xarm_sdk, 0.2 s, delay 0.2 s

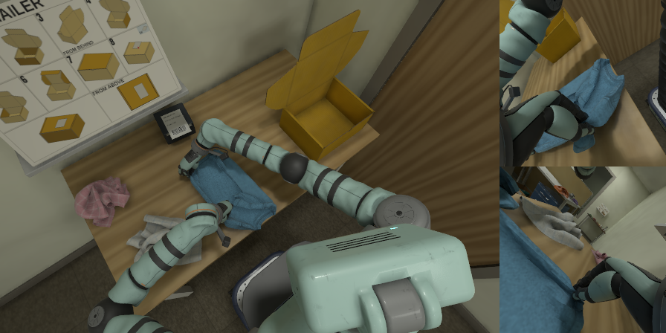R 604 48 36, 0 19 -98, 0 98 19, 0, tips 12 34 105, 18 43 106, 3 44 107. L 390 43 66, -7 17 -98, -39 90 18, 0, tips 14 -31 105, 18 -42 105, 4 -39 104. Base. Camera 196 116 897, 32 -28 -91, -60 -80 3
right.set_servo_cartesian([603.9, 47.6, 35.7, 169.2, 0.1, 179.9])
right.set_gripper_position(0)
right.move_thumb(12.0, 34.0, 105.5)
right.move_index(17.7, 43.5, 105.9)
right.move_middle(3.1, 43.7, 107.1)
left.set_servo_cartesian([390.4, 42.7, 65.7, 169.4, 0.3, -156.6])
left.set_gripper_position(0)
left.move_thumb(13.7, -31.0, 104.9)
left.move_index(17.7, -41.9, 105.4)
left.move_middle(3.6, -38.9, 104.2)
base.move(0.0, 0.0, 0.0)

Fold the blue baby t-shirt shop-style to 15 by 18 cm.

right.set_servo_cartesian([604.6, 40.6, 37.6, 165.2, 0.2, 180.9])
right.move_thumb(18.6, 76.5, 78.6)
right.move_index(14.9, 14.8, 89.1)
right.move_middle(4.8, 25.8, 96.1)
left.set_servo_cartesian([392.1, 23.9, 69.2, 165.8, 0.0, -165.9])
left.move_thumb(19.4, -72.0, 78.9)
left.move_index(14.7, -14.9, 88.4)
left.move_middle(4.6, -27.6, 96.3)
base.move(0.0, 0.1, 0.0)
